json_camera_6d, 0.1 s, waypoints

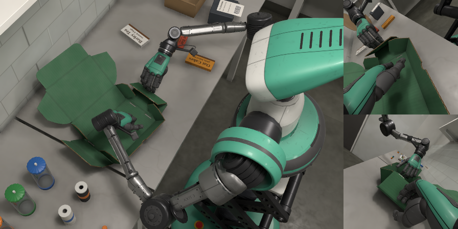R -67 -107 1534, -23 75 62, -42 49 -76, 25, tips 15 27 124, 21 67 125, 4 66 125, -12 67 121, -27 70 109. L -183 76 1422, -17 61 77, -46 65 -61, 0, tips 64 -96 80, 23 -81 105, 4 -84 111, -13 -78 106, -32 -69 91. Base. Camera 1321, 6 -52 -85
{"right": {"position": [-0.067, -0.107, 1.534], "rotation": [0.876, 0.436, -0.207, -0.425, 0.493, -0.759], "gripper": 0.025, "thumb": [0.015, 0.027, 0.124], "index": [0.021, 0.067, 0.125], "middle": [0.004, 0.066, 0.125], "ring": [-0.012, 0.067, 0.121], "little": [-0.027, 0.070, 0.109]}, "left": {"position": [-0.183, 0.076, 1.422], "rotation": [0.874, 0.454, -0.170, -0.455, 0.647, -0.611], "gripper": 0.000, "thumb": [0.064, -0.096, 0.080], "index": [0.023, -0.081, 0.105], "middle": [0.004, -0.084, 0.111], "ring": [-0.013, -0.078, 0.106], "little": [-0.032, -0.069, 0.091]}, "base": [0.000, 0.000, 0.000]}

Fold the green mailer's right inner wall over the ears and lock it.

{"right": {"position": [-0.065, -0.107, 1.534], "rotation": [0.876, 0.436, -0.207, -0.424, 0.490, -0.762], "gripper": 0.025, "thumb": [0.015, 0.027, 0.124], "index": [0.021, 0.066, 0.125], "middle": [0.003, 0.067, 0.125], "ring": [-0.012, 0.067, 0.121], "little": [-0.027, 0.070, 0.109]}, "left": {"position": [-0.182, 0.076, 1.423], "rotation": [0.875, 0.453, -0.172, -0.455, 0.646, -0.612], "gripper": 0.000, "thumb": [0.065, -0.096, 0.080], "index": [0.023, -0.079, 0.105], "middle": [0.004, -0.084, 0.111], "ring": [-0.013, -0.078, 0.106], "little": [-0.032, -0.068, 0.091]}, "base": [0.000, 0.000, 0.001]}
